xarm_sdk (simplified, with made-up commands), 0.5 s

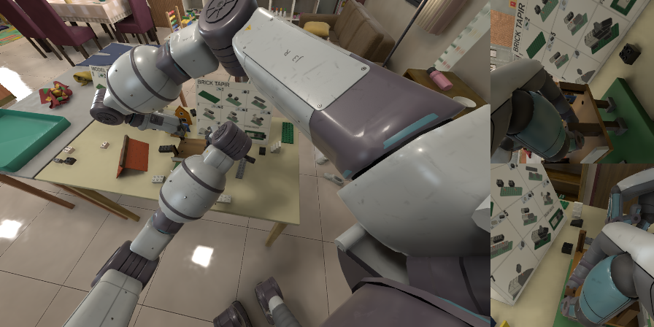R 783 -50 143, 33 -26 -91, -63 -77 -1, 2, tips 22 41 153, 24 70 155, 9 56 78. L 635 -117 143, 35 52 -78, -86 51 -4, 0, tips 23 -43 153, 25 -72 155, 9 -56 78. Base. Head -30 55. Camera 188 -36 651, 50 -29 -82, -50 -87 0
right.set_servo_cartesian([782.8, -49.6, 143.5, -179.2, -24.5, -39.7])
right.set_gripper_position(12)
right.move_thumb(21.7, 40.5, 152.8)
right.move_index(24.4, 69.6, 154.5)
right.move_middle(8.8, 55.8, 78.3)
left.set_servo_cartesian([634.8, -116.8, 143.5, -176.8, 38.4, -119.0])
left.set_gripper_position(2)
left.move_thumb(22.7, -43.3, 153.1)
left.move_index(25.0, -72.3, 154.7)
left.move_middle(8.6, -55.7, 78.2)
base.move(0.0, 0.0, 0.0)
head.move(-30.1, 54.9)

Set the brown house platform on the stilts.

right.set_servo_cartesian([782.6, -48.9, 140.6, -179.3, -24.5, -39.6])
right.set_gripper_position(3)
right.move_thumb(22.7, 57.7, 147.3)
right.move_index(26.5, 55.9, 149.6)
right.move_middle(8.8, 55.8, 78.2)
left.set_servo_cartesian([635.2, -115.9, 140.7, -176.8, 38.4, -119.0])
left.move_thumb(24.8, -59.3, 147.9)
left.move_index(26.1, -58.6, 149.5)
left.move_middle(8.6, -55.8, 78.1)
base.move(0.0, 0.1, 0.0)
